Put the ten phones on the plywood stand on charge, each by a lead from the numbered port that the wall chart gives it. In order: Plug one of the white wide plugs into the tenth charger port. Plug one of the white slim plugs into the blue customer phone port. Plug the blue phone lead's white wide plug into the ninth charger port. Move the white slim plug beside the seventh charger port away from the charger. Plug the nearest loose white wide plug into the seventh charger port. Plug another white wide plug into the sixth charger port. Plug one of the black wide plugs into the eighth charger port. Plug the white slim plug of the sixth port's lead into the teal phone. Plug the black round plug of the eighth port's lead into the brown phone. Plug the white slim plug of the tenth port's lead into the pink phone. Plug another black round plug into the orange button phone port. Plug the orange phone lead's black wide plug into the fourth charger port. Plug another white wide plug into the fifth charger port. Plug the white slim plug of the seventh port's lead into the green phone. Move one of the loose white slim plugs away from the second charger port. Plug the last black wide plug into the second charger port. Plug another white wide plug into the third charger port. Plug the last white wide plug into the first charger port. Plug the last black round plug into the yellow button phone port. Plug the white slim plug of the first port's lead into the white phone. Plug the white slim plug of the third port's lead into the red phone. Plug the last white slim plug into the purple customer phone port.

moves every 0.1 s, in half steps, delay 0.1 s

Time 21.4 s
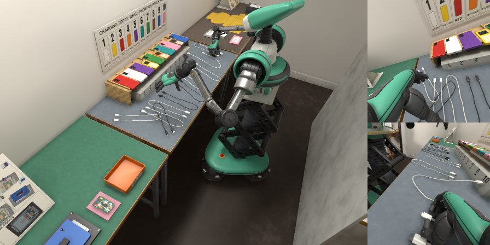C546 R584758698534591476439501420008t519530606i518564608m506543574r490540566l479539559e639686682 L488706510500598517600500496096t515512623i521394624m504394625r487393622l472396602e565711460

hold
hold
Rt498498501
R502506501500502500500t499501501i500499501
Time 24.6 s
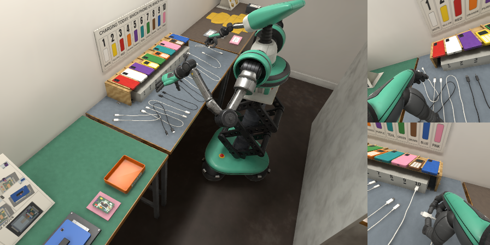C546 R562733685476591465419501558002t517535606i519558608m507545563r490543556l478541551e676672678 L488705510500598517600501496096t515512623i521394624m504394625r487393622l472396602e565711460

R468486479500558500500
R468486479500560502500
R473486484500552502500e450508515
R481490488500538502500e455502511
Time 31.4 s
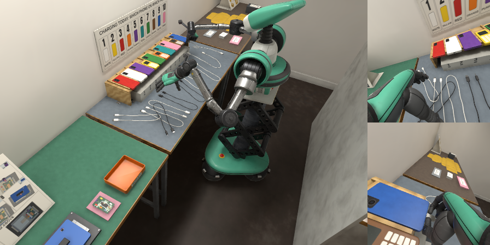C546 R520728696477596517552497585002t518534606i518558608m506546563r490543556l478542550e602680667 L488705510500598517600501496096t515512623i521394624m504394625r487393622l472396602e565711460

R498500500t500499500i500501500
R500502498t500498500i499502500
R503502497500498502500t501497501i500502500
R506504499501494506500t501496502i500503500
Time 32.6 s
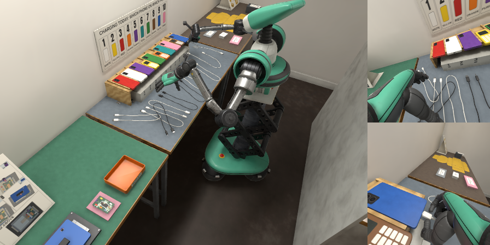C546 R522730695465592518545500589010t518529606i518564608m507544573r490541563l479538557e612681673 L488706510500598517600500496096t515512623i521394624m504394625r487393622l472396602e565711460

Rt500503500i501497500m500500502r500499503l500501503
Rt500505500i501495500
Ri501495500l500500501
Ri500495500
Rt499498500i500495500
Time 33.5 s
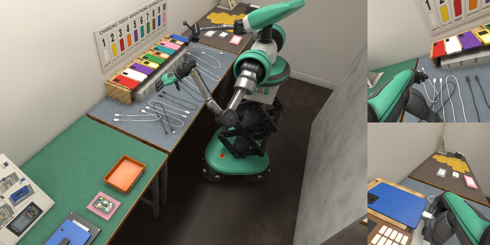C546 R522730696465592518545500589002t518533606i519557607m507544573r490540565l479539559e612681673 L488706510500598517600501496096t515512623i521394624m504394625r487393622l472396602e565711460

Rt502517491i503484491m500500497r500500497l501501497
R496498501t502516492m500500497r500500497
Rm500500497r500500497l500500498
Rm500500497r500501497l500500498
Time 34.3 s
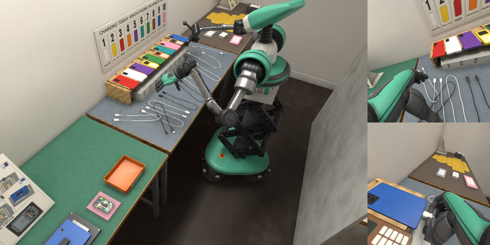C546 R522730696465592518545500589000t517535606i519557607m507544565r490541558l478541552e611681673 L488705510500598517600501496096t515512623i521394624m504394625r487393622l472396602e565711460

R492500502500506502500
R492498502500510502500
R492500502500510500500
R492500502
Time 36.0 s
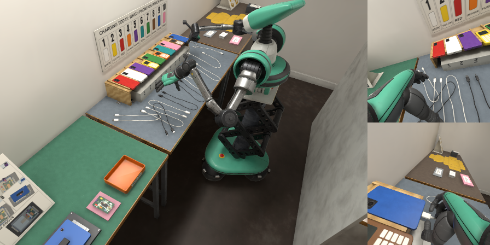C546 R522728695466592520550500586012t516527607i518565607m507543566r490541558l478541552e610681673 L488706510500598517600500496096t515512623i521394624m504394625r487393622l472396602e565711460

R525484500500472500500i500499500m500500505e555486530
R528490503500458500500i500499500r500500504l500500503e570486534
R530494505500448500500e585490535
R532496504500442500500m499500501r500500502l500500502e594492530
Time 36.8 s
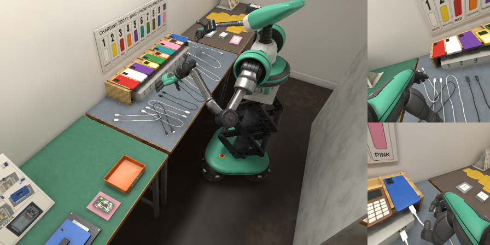C546 R534724695460592494483499598011t517528606i518565608m506543574r491540566l479539559e641677683 L488706510500598517600500496096t515512623i521394624m504394625r487393622l472396602e565711460

R532500506498440500500
R537506507500440500500
R543510514500440502500
R549518517498440500500
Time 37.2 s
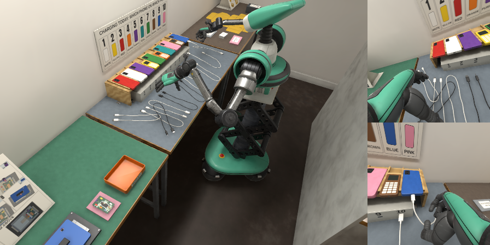C546 R542725696468592477441500581011t517528606i518565608m506543574r491540566l479539559e656675683 L488706510500598517600500496096t515512623i521394624m504394625r487393622l472396602e565711460

R556526519498440500500
R559528522498440500500
R562530524498440500500
R561532522498440500500
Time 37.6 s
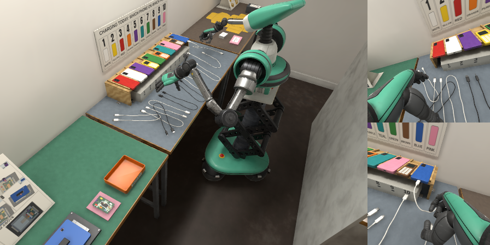C546 R555730699481591464412500547011t517528606i518565608m506543574r491540566l479539559e665675682 L488705510500598517600501496096t515512623i521394624m504394625r487393622l472396602e565711460

R561532520498440500500
R560530518498438500500
R560532518500438500500
R560532518500438500500
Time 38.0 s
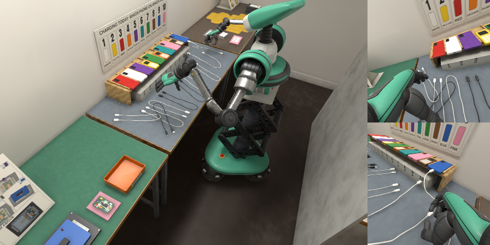C546 R569737703498591459400500504011t517528606i518565608m506543574r491540566l479539559e664677682 L488705510500598517600501496096t515512623i521394624m504394625r487393622l472396602e565711460

R560532518500440498500
R560532516500440498500e444516508
R562532516499440496500
R560530516500442498500
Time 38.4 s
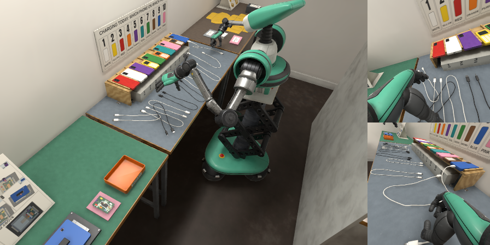C546 R581743707513591461406499466011t517528606i518565608m506543574r491540566l479539559e656681683 L488706510500598517600501496096t515512623i521394624m504394625r487393622l472396602e565711460

R555528515500448498500
R548526513501456496500
R537518507501466496500
R524512504500478498500
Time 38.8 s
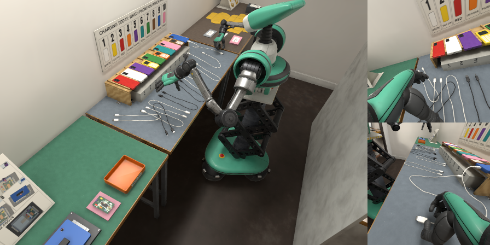C546 R594749710528591469427499432011t517528606i518565608m506543574r491540566l479539559e646684683 L488705510500598517600501496096t515512623i521394624m504394625r487393622l472396602e565711460

R511506503500490498500
R504502501
hold
hold
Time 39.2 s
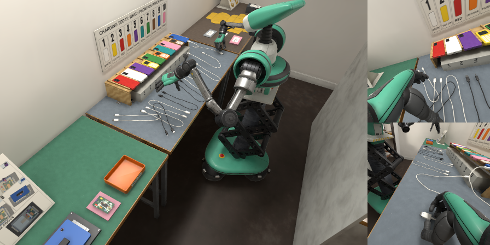C546 R596750711531591471432499427011t517528606i518565608m506543574r491540566l479539559e643685682 L488706510500598517600501496096t515512623i521394624m504394625r487393622l472396602e565711460

R498504499
R497508495
R494512493
R494516493502500500500
R494522493
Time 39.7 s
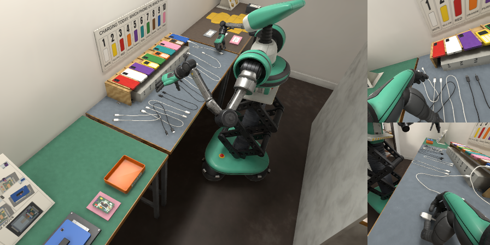C546 R595752710531591471432500427011t517528606i518565608m506543574r491540566l479539559e643686682 L488706510500598517600501496096t515512623i521394624m504394625r487393622l472396602e565711460

R494522493
R497520497
R500516498
R500510500
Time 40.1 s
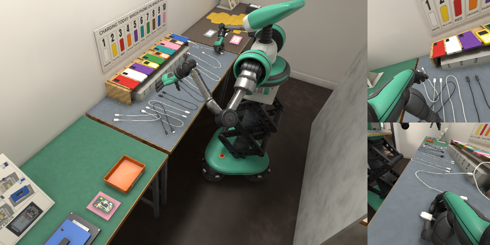C546 R594757709531591472432500427011t517528606i518565608m506543574r491540566l479539559e641688682 L488706510500598517600501496096t515512623i521394624m504394625r487393622l472396602e565711460

R500506500
Ri500501500
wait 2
R500500502t500505501i500496501
R500498502
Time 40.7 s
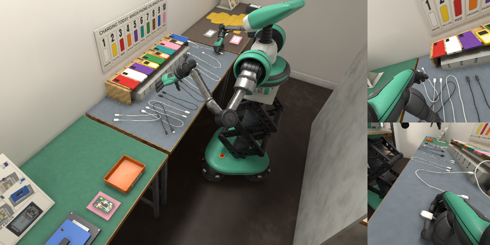C546 R594758709531591472432500427011t518528606i518566607m506543574r491540566l479539559e641688681 L488706510500598517600501496096t515512623i521394624m504394625r487393622l472396602e565711460

Ri500495500
Ri501495500
R502502500t500502500i501495500
R500504500t500500498i500497498
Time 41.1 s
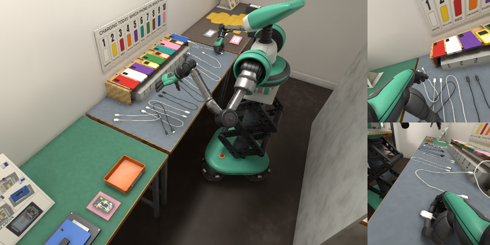C546 R594757709531591472432500427005t518532607i518562608m506543574r491540566l479539559e641688681 L488706510500598517600500496096t515512623i521394624m504394625r487393622l472396602e565711460

R500508500t501507495i501492495m500500497r500500498l500500498
R502510500t502514492i503487491r500500497l501500497
R502500501t502516492i503486492m500500497
R500488498t501517492i501484491m500500497r500500497l501501498
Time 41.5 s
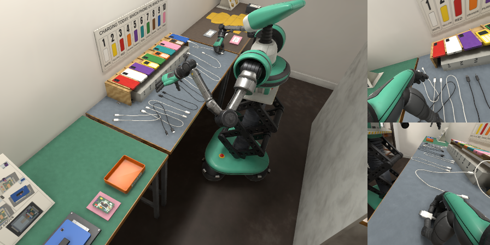C546 R594758709531591472432500427004t519533605i521559607m507543572r491540564l479539557e640689681 L488706510500598517600501496096t515512623i521394624m504394625r487393622l472396602e565711460

R494476493500508500500m500500497r500500497l500500498
R486468485500520500500t502513494i502486493m500500497l500500498
R474466471500536500500t501508496i502491495m500500497r499500497l500500498e562470507
R463466460499550502500t501507496i501492496m500500497l500501498
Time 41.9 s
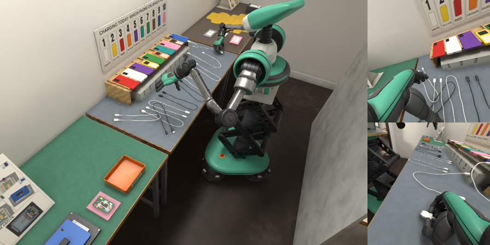C546 R593754707529591470427501431003t518533606i519560608m507543568r491540561l479540555e646686682 L488706510500598517600500496096t515512623i521394624m504394625r487393622l472396602e565711460

R458466455499558502500t501509495i500490494m500500497r500501497l500501498
R457468453499560502500t501511494i502489493m500500497l500501498
R455466451499562502500t501513493i503487492m500501498r500501498
R455466451500562502500t501514492i503485491m500501498r500501499l500501499
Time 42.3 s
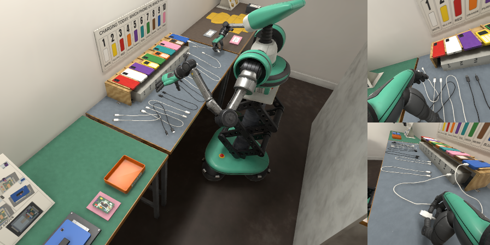C546 R584747698515591461406501465003t518533606i519559608m507543565r490540558l479541552e662680682 L488705510500598517600500496096t515512623i521394624m504394625r487393622l472396602e565711460

R458470455500562500500t502516491i501484490m500501499
R460476456499562502500t502517491i501483489r499501499
R465486459500560502500r499501499
R468492463500558502500
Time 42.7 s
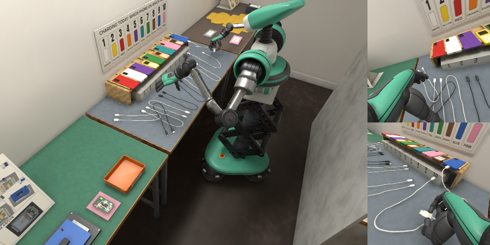C546 R574741688497591458401501510004t519533607i518559608m507545563r490541557l478542551e674674679 L488706510500598517600500496096t515512623i521394624m504394625r487393622l472396602e565711460

R470494464499554502500
R473496467499550502500
R474498469498546500500
R474496469500546500500
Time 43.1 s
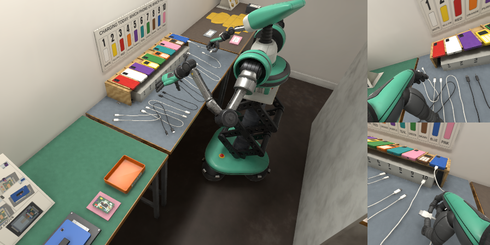C546 R567740682482591462410500544004t519533607i519559608m507545563r490542556l478542551e678672677 L488705510500598517600500496096t515512623i521394624m504394625r487393622l472396602e565711460

R474496469500550500500
R469498468500554500500
R467498467500558502500
R467496465500562502500
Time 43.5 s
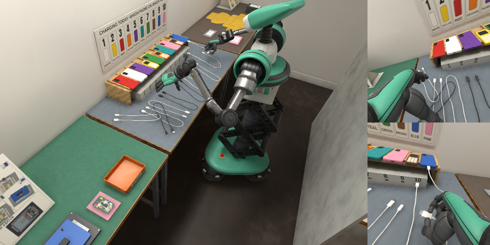C546 R561740675470591471432501573004t519533607i519559608m507545563r490542556l478542551e674674679 L488705510500599517600501496096t515512623i521394624m504394625r487393622l472396602e565711460

R467496465500562500500e412536518
R466498463500562500500
R464498462502562500500
R466500461500562498500
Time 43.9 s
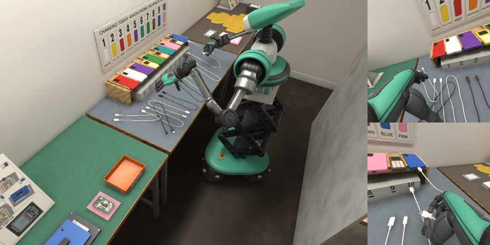C546 R553739667458590489475500597004t519533607i519559608m507545563r490542556l478542551e656682683 L488705510500599517600501496096t515512623i521394624m504394625r487393622l472396602e565711460

R464498464500562498500
R463502468500556498500e381536468
R463506474500548498500e396528462
R460512489501534498500e421520466
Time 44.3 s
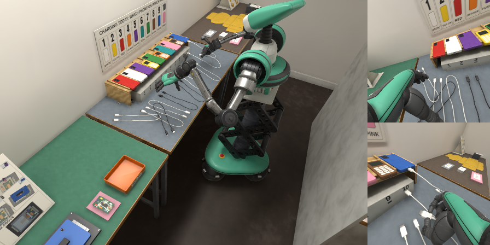C546 R545738660458590508519500598004t519533607i519559608m507545563r490542556l478542551e630692679 L488706510500599517600501496096t515512623i521394624m504394625r487393622l472396602e565711460

R457518502501522498500t501514492i502486491r500501499
R453520512500514500500t501512494i502488493l500500499
R452520514500508500500t500508496i500491495m500501499r500501499
R452522516500506500500t501509496i499489494
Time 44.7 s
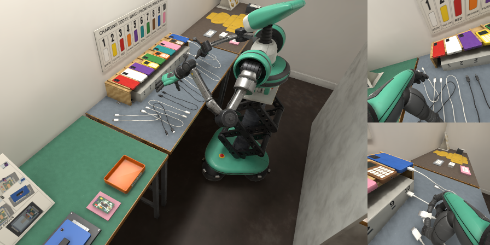C546 R536742660461591516538500593004t519533606i521559608m507545563r490543556l478542551e617696672 L488706510500599517600501496096t515512623i521394624m504394625r487393622l472396602e565711460

R452522516500508500500t501511494i500488492
R454520514500508500500t502514493i503486491
R456520513500508502500t501515491i503485490m500499501e465500474
R464516511500506502500t502517490i504483489
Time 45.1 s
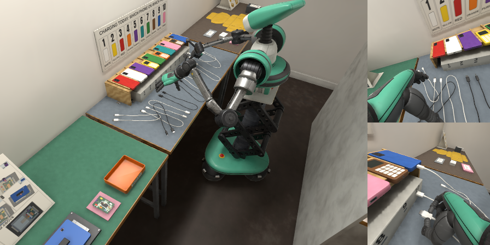C546 R527746663462591518543500591005t519533607i518559608m507546562r490543555l478542550e609698666 L488705510500599517600501496096t515512623i521394624m504394625r487393622l472396602e565711460

R475510508
R487506505500502500500t501516491i502484489
Rt500512494i502488493m500501499
Rt500507496i501492495
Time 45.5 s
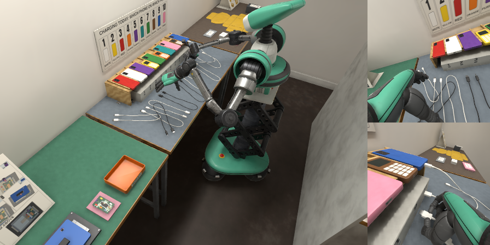C546 R519750666463591520546500589004t519533607i519559608m507545563r490543555l478542550e604697663 L488706510500599517600500496096t515512623i521394624m504394625r487393622l472396602e565711460

hold
hold
R498496500502496500500
R494494501504492499500
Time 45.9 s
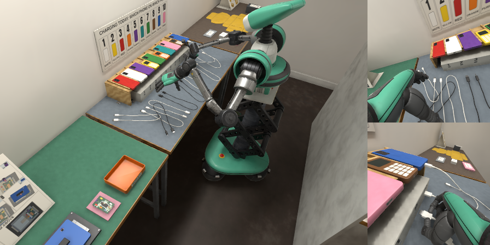C546 R519750666463591520546500589005t519533606i518559608m507546562r490543555l478542550e604697663 L488706510500598517600500496096t515512623i521394624m504394625r487393622l472396602e565711460

R492496502502492500500
R493498504
R493498504
R492498502
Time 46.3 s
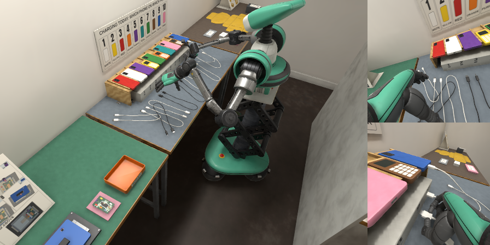C546 R518749666462591519542498591005t519533606i518559608m507546562r490543555l478542550e604697663 L488706510500598517600501496096t515512623i521394624m504394625r487393622l472396602e565711460

R495500503
R497502503
R497502503500502502500
R494500501500506500500t500509496i502490494m500499501
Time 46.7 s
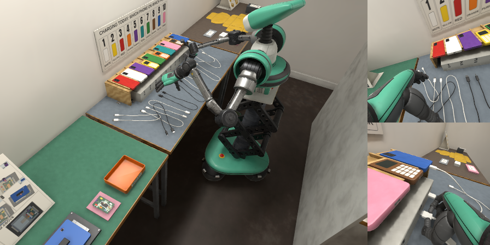C546 R517749667462591519542498591005t518533606i518560608m507546562r490543555l478542550e603697662 L488706510500598517600501496096t515512623i521394624m504394625r487393622l472396602e565711460

R492498502500510500500t501510495i503488493
R490498500500512500500t502512494i503486492
R492498502500510500500t502514493i502485490
Rt503515492i501483489
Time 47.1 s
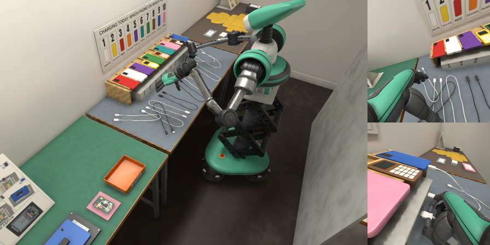C546 R516749667464590522548498588004t517533606i521559608m507545563r490543555l478542550e601697660 L488705510500598517600501496096t515512623i521394624m504394625r487393622l472396602e565711460

Rt503516492
R494500500
Rt504516492
hold
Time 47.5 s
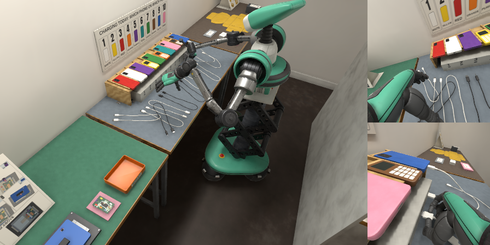C546 R516749667464590523550498587004t516533606i519560608m507545563r490543555l478542550e600697659 L488705510500598517600501496096t515512623i521394624m504394625r487393622l472396602e565711460

hold
hold
hold
hold
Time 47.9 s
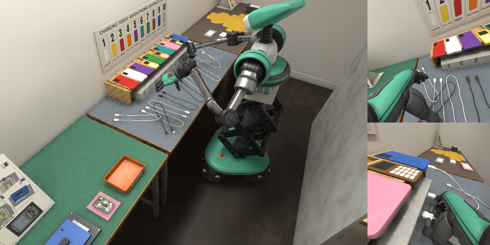C546 R516749667464590523550498587004t517533606i518559608m507545563r490543555l478542550e600697659 L488705510500598517600501496096t515512623i521394624m504394625r487393622l472396602e565711460

R495498503499498494500
R493498506496498493500
R493502506504498509500
R493504504513498526500
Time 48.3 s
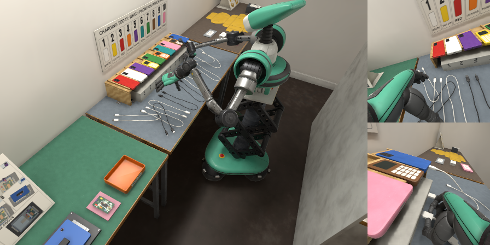C546 R516749667466592521549498587004t517533606i518559608m507545563r490543555l478542550e599697659 L488705510500598517600501496096t515512623i521394624m504394625r487393622l472396602e565711460

R491502504504500509500
R489498507493500487500e484486492
R489498505500500500500
R489502505510500522500
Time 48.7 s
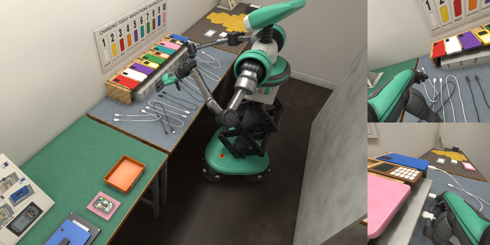C546 R515749668462589523548498587004t516533606i518560608m507545563r490543555l478542550e600697659 L488705510500598517600501496096t515512623i521394624m504394625r487393622l472396602e565711460

R489504505506500515500
R489500507500500498500
hold
R491498504500500500500t505517491
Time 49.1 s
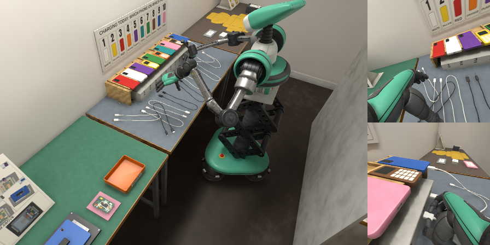C546 R514749668456586527549498587004t516533606i518560608m507545563r490543555l478542550e601698660 L488705510500598517600501496096t515512623i521394624m504394625r487393622l472396602e565711460

hold
hold
R495500503t503509496i502491495
R496500501t500501500i500499500
